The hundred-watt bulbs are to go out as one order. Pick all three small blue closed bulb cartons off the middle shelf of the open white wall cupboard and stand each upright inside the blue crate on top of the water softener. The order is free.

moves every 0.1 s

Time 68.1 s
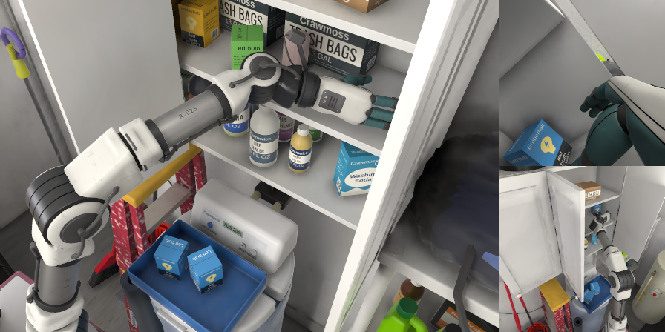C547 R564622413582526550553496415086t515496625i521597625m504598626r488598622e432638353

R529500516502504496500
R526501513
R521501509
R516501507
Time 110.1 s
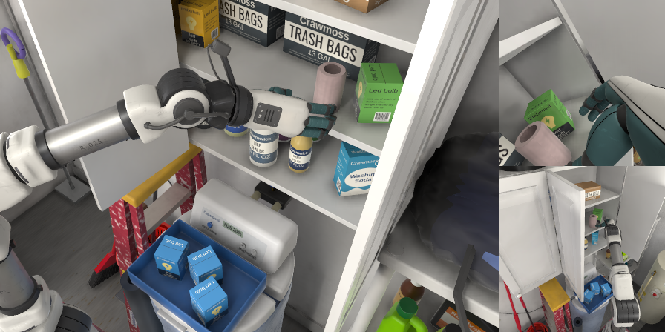C547 R525621402551545574582500443072t515503625i521590626m504590625r487591622e391632346

R487496477496500503500
R490497481497500503500
R492498484497500502500
R496500490
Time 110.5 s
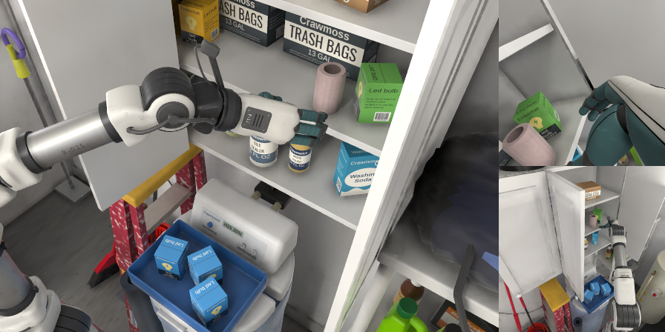C547 R520619396549550571582500443072t515503625i521590626m504590625r487591622e387632345

hold
hold
hold
hold
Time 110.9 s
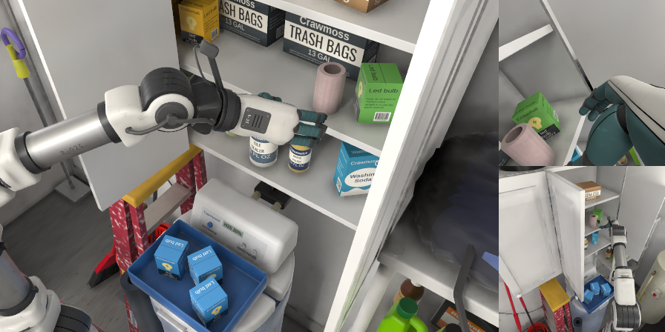C547 R520620396549550571582500443072t515503625i521590626m504590625r487591622e387632345

hold
hold
hold
hold
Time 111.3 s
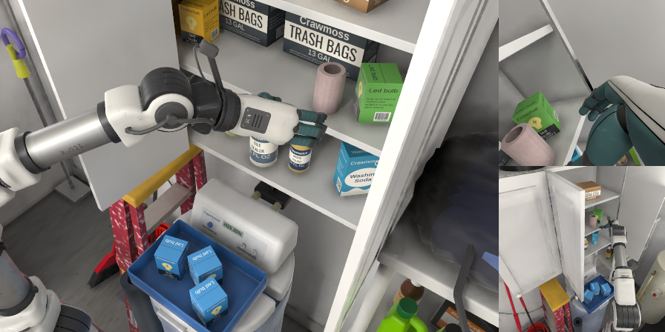C547 R520620396549550571582500443072t515503625i521590626m504590625r487591622e387632345

done
